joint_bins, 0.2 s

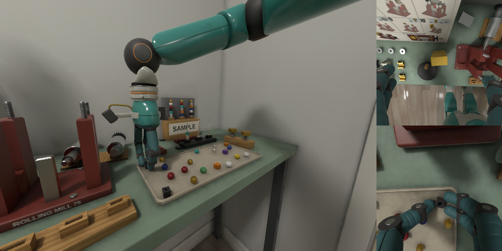R joints 126 63 -103 115 97 -67 74, 462 -134 801, 0 1 -100, 100 1 0, 13, tips 0 -15 145, 12 15 147, -12 15 147. L joints 151 73 -97 89 -60 100 -43, 509 225 1079, 0 0 -100, 0 -100 0, 126, tips 0 75 145, 12 -74 147, -12 -74 147. Torso joints 366. Base. Head -34 10. Camera 170 -52 944, 81 -55 -18, -56 -83 0

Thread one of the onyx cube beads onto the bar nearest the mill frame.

127 127 128 127 127 129 128 27 128 128 128 128 128 128 128 128 128 128 128 128 128 128 128 128 255 128 128 128 128 128 128 128 128 128 128 128 128 128 128 128
